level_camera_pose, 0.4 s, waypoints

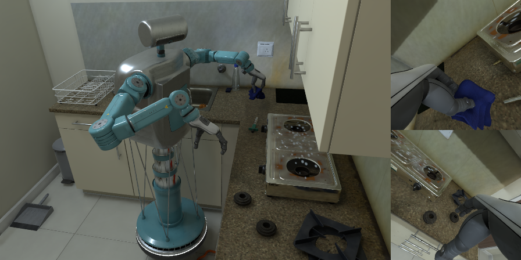R 28 638 974, 0 100 0, 95 0 -32, 92, tips 15 -7 124, 21 101 125, 4 100 125. L 355 732 1743, 0 100 0, -100 0 -3, 14, tips 31 -24 125, 22 -56 127, 7 -49 125. Base. Camera 1762, -2 50 87, 100 4 0
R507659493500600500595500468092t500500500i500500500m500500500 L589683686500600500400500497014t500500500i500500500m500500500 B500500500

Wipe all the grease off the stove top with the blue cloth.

R507660493500600500595500468093i500499500 L589683685500600501400500497000t490458484i496528487m498510495 B538444482
